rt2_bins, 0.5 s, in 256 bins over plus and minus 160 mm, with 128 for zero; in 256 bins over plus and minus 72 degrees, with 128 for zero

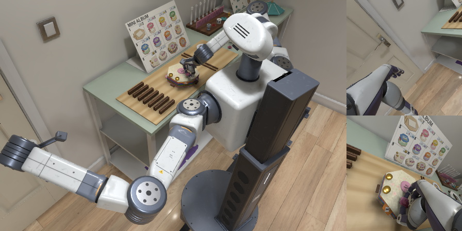R 484 -101 65, 0 0 -100, 99 -17 0, 12, tips 17 27 107, 18 64 108, 7 45 64, -10 43 57, -21 41 52. L 229 703 223, 0 0 -100, -100 0 0, 96, tips 15 12 123, 21 -106 124, 4 -106 125, -13 -107 122, -28 -104 102. Base. Camera -375 632 925, 56 -41 -72, -58 -81 1

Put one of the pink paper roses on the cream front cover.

0 129 129 123 128 128 128 231 128 128 128 128 128 128 128 127 129 128 128 129 128 128 129 128 128 128 128 128 128 0 128 128 128 128 128 128 128 128 128 128 128 128 128 128 128 128 128 128
